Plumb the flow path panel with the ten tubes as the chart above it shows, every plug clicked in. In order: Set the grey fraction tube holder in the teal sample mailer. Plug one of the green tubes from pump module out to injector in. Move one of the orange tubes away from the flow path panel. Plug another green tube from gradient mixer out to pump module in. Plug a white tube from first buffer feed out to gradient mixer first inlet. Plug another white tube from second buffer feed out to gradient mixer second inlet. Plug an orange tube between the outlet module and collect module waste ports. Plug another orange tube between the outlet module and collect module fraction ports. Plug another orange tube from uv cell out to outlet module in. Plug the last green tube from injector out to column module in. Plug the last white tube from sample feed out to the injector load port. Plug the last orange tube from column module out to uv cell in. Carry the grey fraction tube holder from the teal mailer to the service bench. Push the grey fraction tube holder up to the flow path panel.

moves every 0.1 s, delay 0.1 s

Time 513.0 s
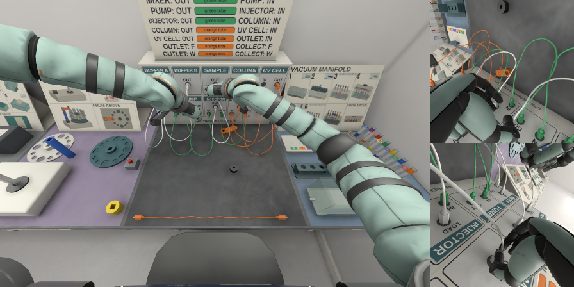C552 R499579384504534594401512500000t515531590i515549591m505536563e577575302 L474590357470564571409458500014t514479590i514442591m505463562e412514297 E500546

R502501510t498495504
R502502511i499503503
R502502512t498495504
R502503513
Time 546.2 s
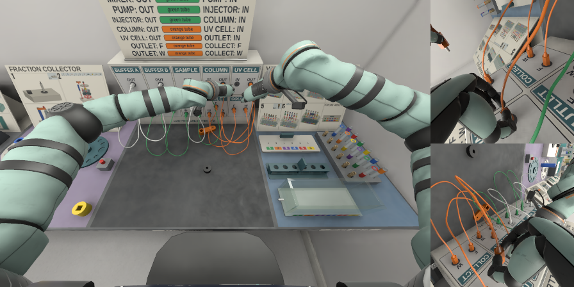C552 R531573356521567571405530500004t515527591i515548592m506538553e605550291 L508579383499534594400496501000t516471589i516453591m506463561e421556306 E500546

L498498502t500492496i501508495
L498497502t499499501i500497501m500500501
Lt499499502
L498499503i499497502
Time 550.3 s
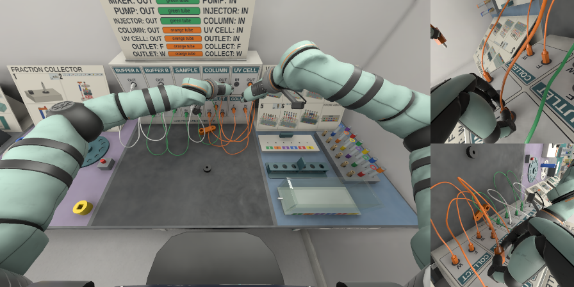C552 R531573356521567571405530501004t515527591i515548592m506538553e604550292 L507579385500534594400496501002t515471590i515450591m506463562e422556308 E500546

L497500511t497506504
hold
L497501512t497506504
L496501512t497505503
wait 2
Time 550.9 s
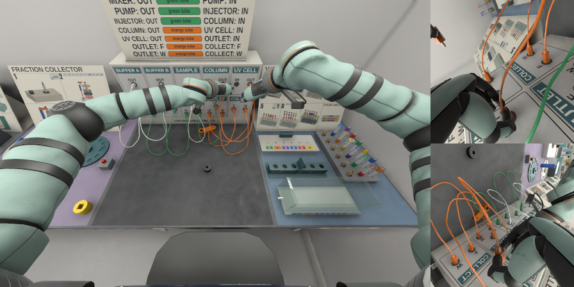C552 R531573357521567571405530501004t515527591i515548592m506538553e604550293 L507579386500534594400496501002t515471589i515450591m506463562e422556308 E500546

hold
L497500508t497513503i498489503
L498499504t496516504i497486503
L499499501t496517504i497484503
L501498496t500502499i499495500
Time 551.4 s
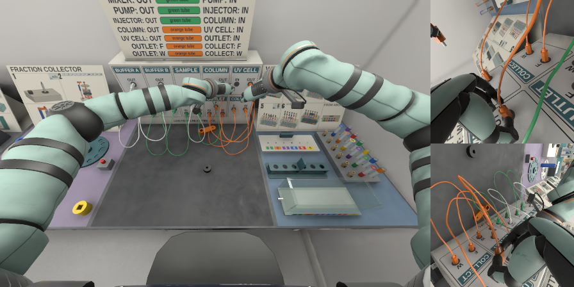C552 R531574356521568571405530500004t515527591i515548592m506538553e604550290 L507580385499534594400496501024t511486593i513437594m506463562e422555306 E500546

L501494487t502495498i501503498
L500492482i501506498
L499487476t502496499
L499482471499500500500t501498499
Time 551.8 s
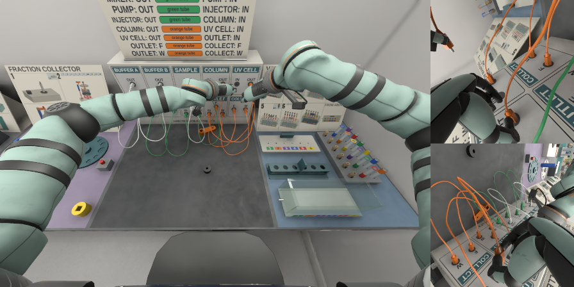C552 R531573355521567571405530501004t515527591i515548592m506538553e605550291 L507577378499534594400496501015t514480591i514442592m506463562e419555306 E500546

L494484469493499500500
L490488469488499500500
R498499499 L487492473484499500500
R495498499 L485497477482499500500e486472494
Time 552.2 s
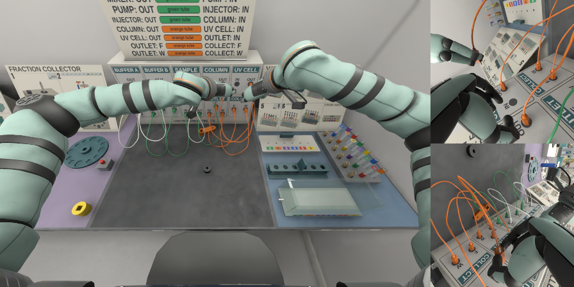C552 R531574355521567571405530500004t515527591i515548592m506538553e604550290 L503572365498548588400496500014t514479590i514442592m506463562e412547303 E500546

R486499500500500499500 L485500479483499500500
R479501504 L487500482484499500500
R478504518 L489500486487500500500
R481508533 L492500490490500500500
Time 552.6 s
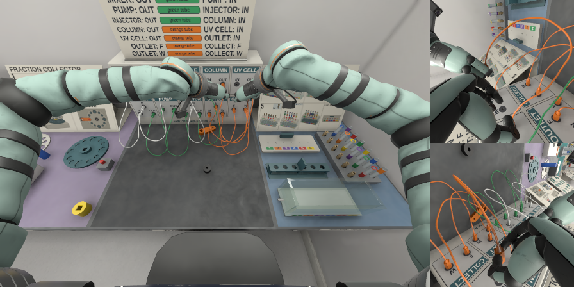C552 R524575360522567571405531500004t515527591i515548592m506538553e597551296 L498573358497567575400496500014t514479590i514442592m506463562e407539301 E500546

R489510541500500500500t500509495i502491495 L495500494494500500500
R497510543t500511494i502490494 L498499497497500500500
R500508537t501513493i502489493
R501504528t501514493i502487492
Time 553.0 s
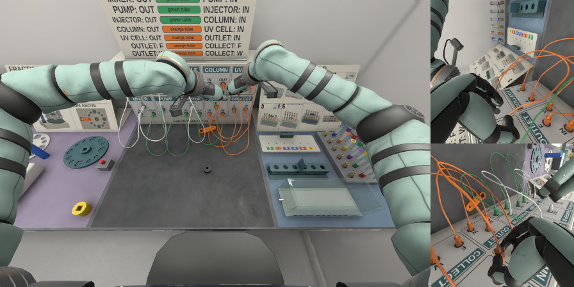C552 R521580377522568570405531500004t515527591i516548592m506538553e586554301 L497574356497571570400496500014t514479590i514442592m506463562e407537300 E500546

R501501517t502515492i503486491
R500499507t502516491i501485490 L500498498
R500498502t502514492i502487491
Rt501510495i501491495
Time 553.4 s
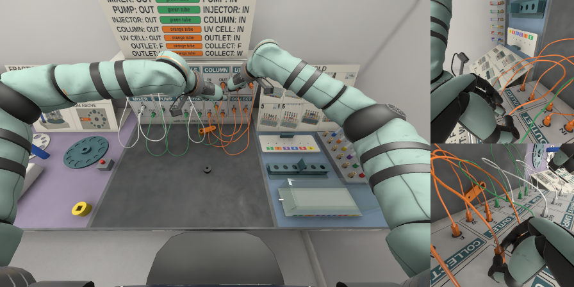C552 R521581383522568570405531500004t514527591i515548592m506538553e583555303 L497574356497571570400496500014t514479590i514442592m506463562e407537300 E500546

Rt501508496i501493496
hold
hold
hold
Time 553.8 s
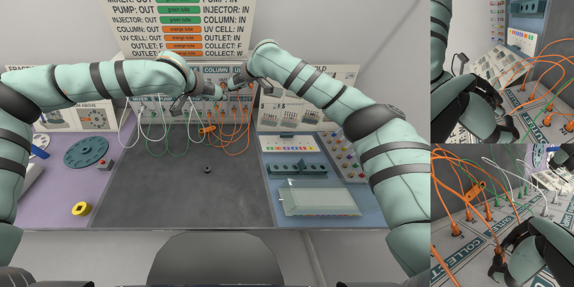C552 R521581383522567570405531500004t515527591i515548592m506538553e583555303 L497574356497571570400496500014t514479590i514442592m506463562e407537300 E500546

hold
hold
hold
hold
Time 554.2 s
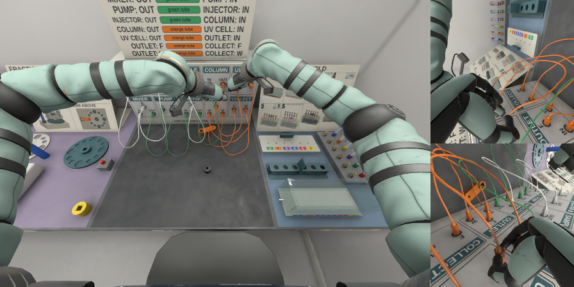C552 R521581383522567570405531500004t515527591i515548592m506538553e583555303 L497574356497571570400496500014t514479590i514442592m506463562e407537300 E500546

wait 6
R501498499
R501497499
hold
R500498499
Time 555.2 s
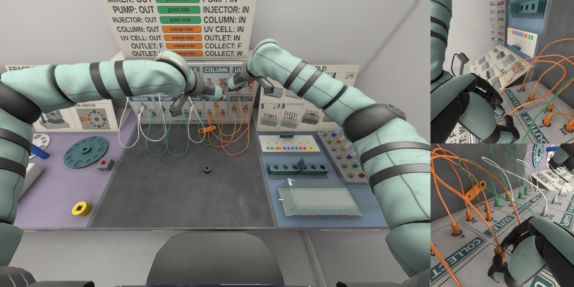C552 R521580383522567570405531500004t515527591i515548592m506538553e583555303 L497574356497571570400496500014t514479590i514442592m506463562e407537300 E500546

R500498500
R500498501
R500498502
R500498502
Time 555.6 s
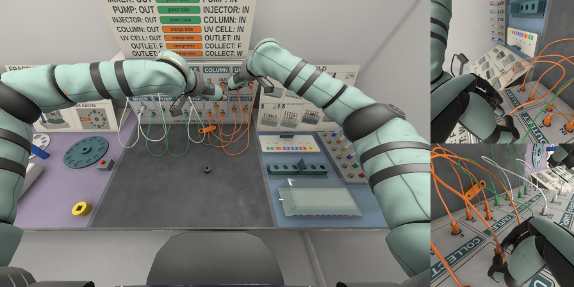C552 R521580384522567570405531500004t515527591i515548592m506538553e582554303 L497574356497571570400496500014t514479590i514442592m506463562e407537300 E500546

R500498502
R500497502t501509495i502491495
R500498501504499500500t501511494i502490494 L500499499
R501499501510497500500t500512494i502489494
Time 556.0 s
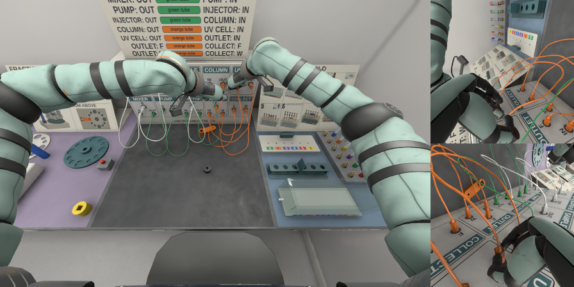C552 R521580385522567571405531500004t516527591i516548592m506538553e582555303 L497574356497571570400496500014t514479590i514442592m506463562e407537301 E500546

R501499500513496500500t500514493i502487493
R501499500515495500500t500515492i502486492
R501499500517494500500t500516491i501486491
R501499500517495500500
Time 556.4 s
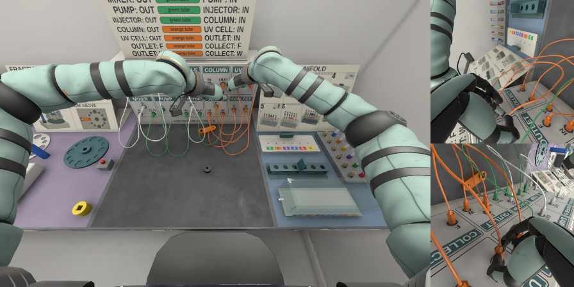C552 R521579386516548586405531500003t516527591i517548592m506538553e588561300 L497574356497571570400496500014t514479590i514442592m506463562e407537301 E500546

R501498500515496500500
R500498500512496500500
hold
R501498500503499500500
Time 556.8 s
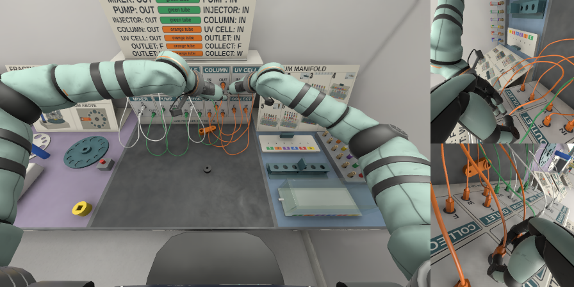C552 R521579386511534593405531500003t516527590i517548592m506538553e591565298 L497574356497571570400496500014t514479590i514442592m506463562e407537301 E500546

hold
R500498500
R500498500500500500500
hold
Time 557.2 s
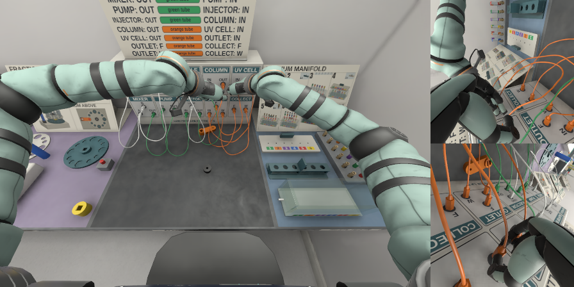C552 R521579385511533594405530500003t516527590i517548592m506538553e591566297 L497574356497571570400496500014t514479590i514442592m506463562e407537301 E500546

hold
hold
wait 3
R501497500500499500500
Rt502522486i503480484
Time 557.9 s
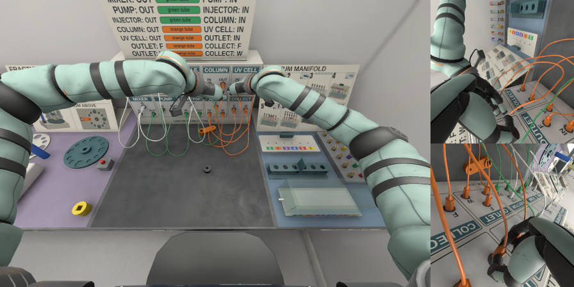C552 R521579385510533594405530499003t516527590i517548592m506538553e591566297 L497574356497571570400496500014t514479590i514442592m506463562e407537301 E500546

R501498502500499500500t503525483i504477480
R501498503t503526482i505476480
R501498504
R501499505500500498500
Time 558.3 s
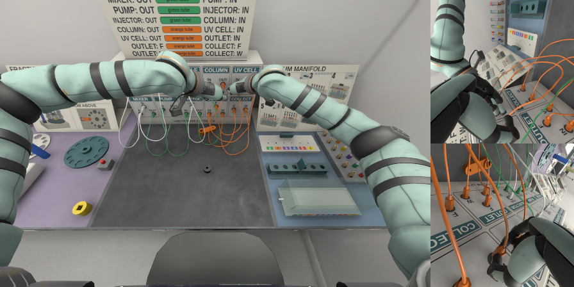C552 R521579386509533594405531498003t517527591i515548592m506538553e591565298 L497574356497571570400496500014t514479590i514442592m506463562e407537301 E500546

R501500505500500492500
R501500505500500485500
R501500505500500482500
R501500506500501481500
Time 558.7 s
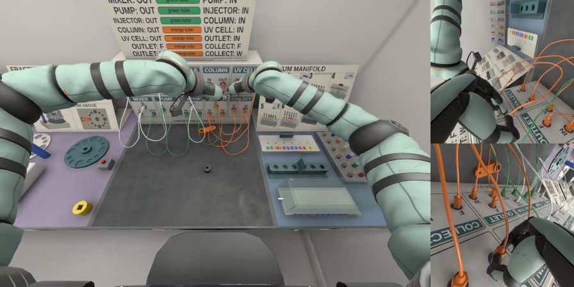C552 R521579387515531594412547498003t517527591i515548592m506538553e588561301 L497574356497571570400496500014t514479590i514442592m506463562e407537302 E500546

R501500506500501481500
R501500505500500483500
R501499504500500489500
hold
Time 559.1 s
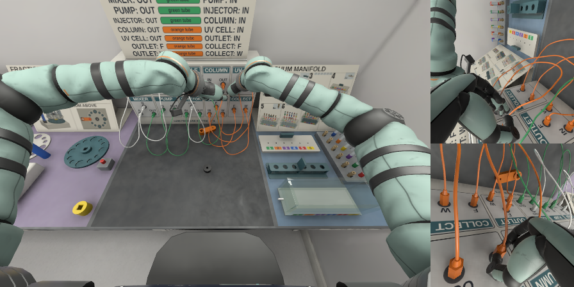C552 R521579387522527594425566498003t518527591i515548592m506538553e584557303 L497574356497571570400496500014t514479590i514442592m506463562e407537301 E500546

R502499503
hold
hold
hold
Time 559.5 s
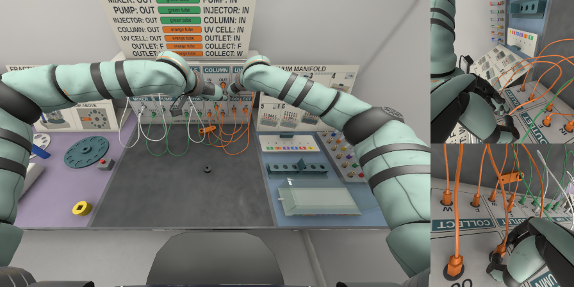C552 R521579387522527594425567498003t518527591i515548592m506538553e584556303 L497574356497571570400496500014t514479590i514442592m506463562e407537301 E500546

hold
hold
hold
hold
hold
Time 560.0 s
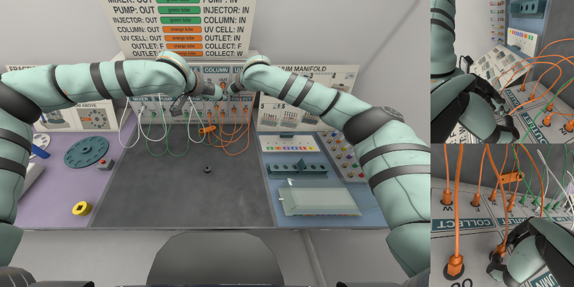C552 R521579387522527594425567498003t518527591i515548592m506538553e584556303 L497574356497571570400496500014t514479590i514442592m506463562e407537301 E500546

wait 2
R501499502
hold
R502499503
R502499503500500501500
R502498503501500507500
R502498504501500515500
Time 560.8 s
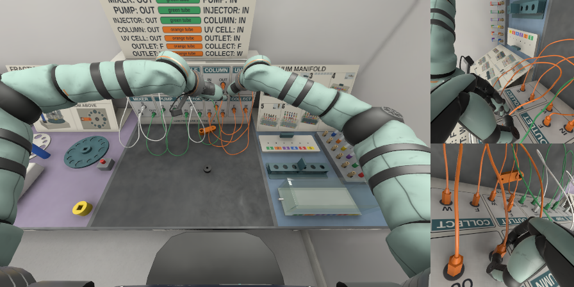C552 R521579388520528594422563498003t518527591i515548592m506538553e584557302 L497574356497571570400496500014t514479590i514442592m506463562e407537301 E500546

R503498504500500518500
R503498504500500518500t500525482i506476479
R503498504500501518500
R502498504500501516500
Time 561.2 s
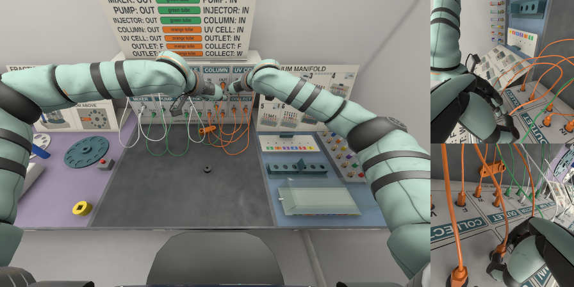C552 R521579388512533594408540498003t517528591i515548592m506538553e589562300 L497574356497571570400496500014t514479590i514442592m506463562e407537301 E500546

R502499504500500503500
R502500504501500489500
R501500504501500483500
R501500504500500482500
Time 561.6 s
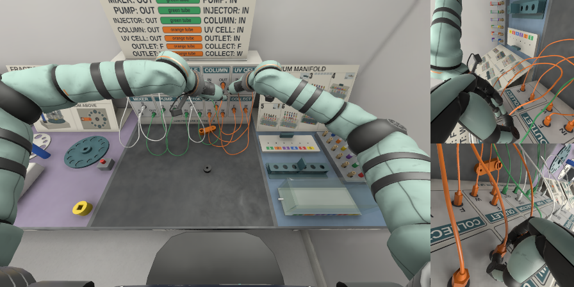C552 R521579389516530594414550498003t517527591i515548592m506538553e588561301 L497574356497571570400496500014t514479590i514442592m506463562e407537301 E500546

R501500503500500481500
R502500503500500482500
R502500503500501489500
hold
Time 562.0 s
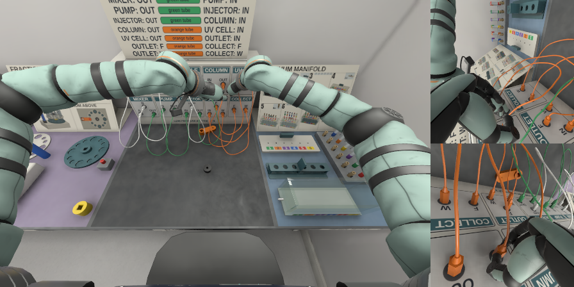C552 R521579388522527594425566498003t517527591i515548592m506538553e583556303 L497574356497571570400496500014t514479590i514442592m506463562e407537301 E500546

hold
R502499502t500520487i505480485 L501497499
R501499500t499508496i501492496 L501494497
R501499499t500499500i500501500 L501489494
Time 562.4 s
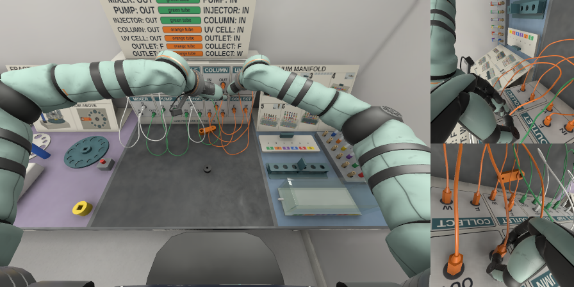C552 R521579388522527594425567498003t517527591i515548592m506538553e583556303 L497572355497571570400496500014t514479590i514442592m506463562e407536301 E500546

R500498498t500498500 L500485491
R500497493t500498500i500502500 L499480487500499500500
R499495486t500498500i500503500 L498476484500498499500
R496488476t499495500i499507500m500500501 L494478483498496497500
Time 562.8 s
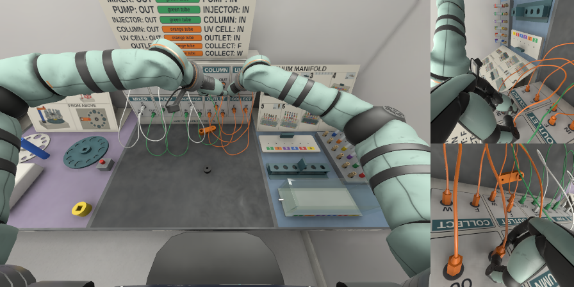C552 R521578385522527594425567499007t517525591i515551592m506538553e585556301 L496565350497571570400497499014t514479590i514442592m506463562e405531298 E500546

R494481468t498495500i499508499m500499505 L489482483496494496500
R495478460t498497500m500498506 L486488486496492495500
R498479455t498499500i500502500m500499506 L486493489496491494500
R502482452m500500505 L486496491496492494500
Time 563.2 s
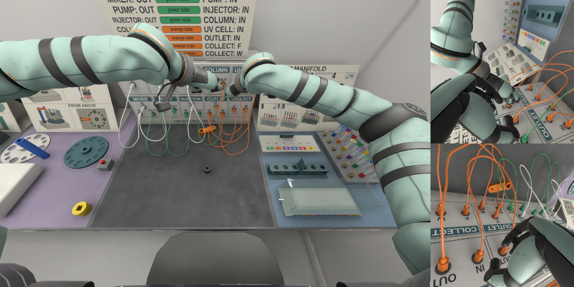C552 R519569366522526594425567499014t515521591i514558592m506536559e591551300 L490560344495576565401505486014t514479590i514442592m506463562e400528294 E500546

R505484451499501502500 L487498492496492494500
R508487455496505506500 L487499492496492494500
R510489462494509509500 L486500493496492494500
R510491472494511511500 L486501494496492494500
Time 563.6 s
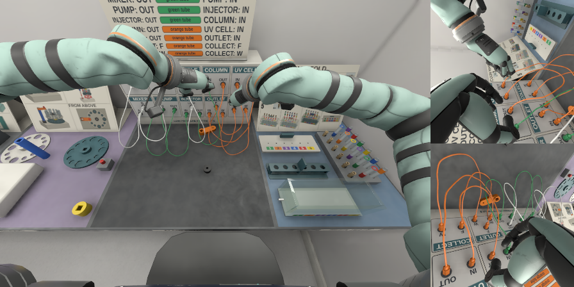C552 R523565348527534590419559503014t515521591i514558592m506536562e597546296 L484560341494580559405513473014t514479590i514442592m506463562e394528290 E500546

R509494481493512511500 L487501494496492494500
R509496488493512512500 L487501495497492494500
R509496491493512512500 L488501495497492494500
R509497493493512512500 L489501495496492493500
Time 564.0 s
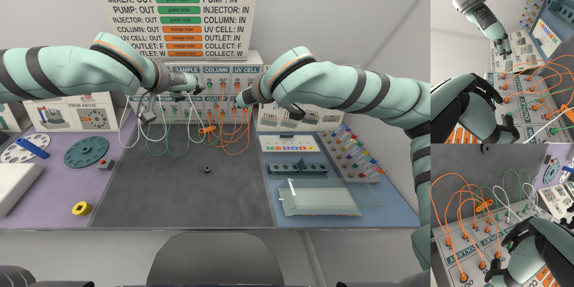C552 R527564343535548580411544513014t515521591i514558592m506536562e601543293 L478561339495584554410520461014t514479590i514442592m506463562e389529286 E500546

R508497494493512512500 L488501495496492493500
R508498494494512512500 L488502495496492494500
R508499495494512512500 L489503496496492494500
R508500496493511512500 L489503497495492493500
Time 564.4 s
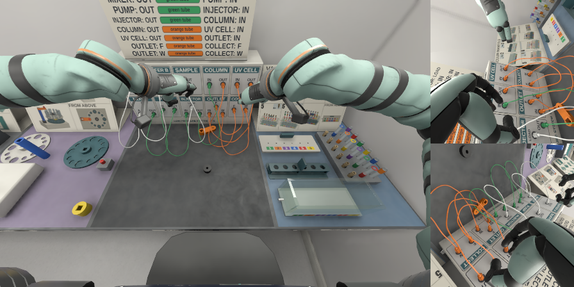C552 R530564340538563568408529526014t515521591i514558592m506536562e604542291 L473563338498588548418526449014t514479590i514442592m506463562e385530283 E500546

R507500497493511512500 L489502497495492493500
R507500498494512511500 L490502497495492494500
R508501497494512511500 L490503497495492494500
R508501497494512512500 L489504497495492494500
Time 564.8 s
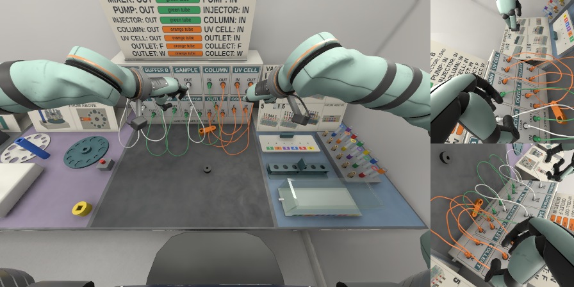C552 R534566339537576554410515540014t515521591i514558592m506536562e607541288 L468565337501591541428530437014t514479590i514442592m506463562e382531279 E500546

R507501498494511512500 L489503497495492493500
R507501498494511512500 L490503497494493493500
R507502498494512512500 L490504497493493494500
R507502499493512512500 L490504498494492494500
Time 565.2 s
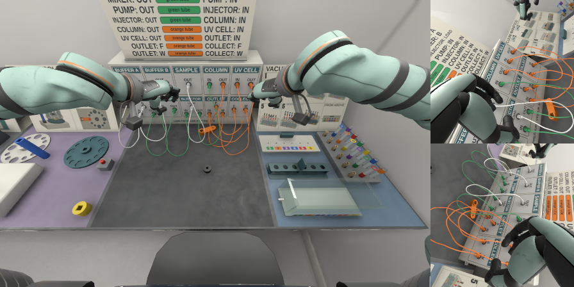C552 R536567338531585542416504553014t515521591i514558592m506536562e610542285 L464567336506594534438530428014t514479590i514442592m506463562e378532275 E500546

R508502499493511511500 L490504498494492494500
R507503499494511512500 L491504498493492493500
R507503499494512512500 L490503498493492493500
R507503499494512512500 L490503498493492494500
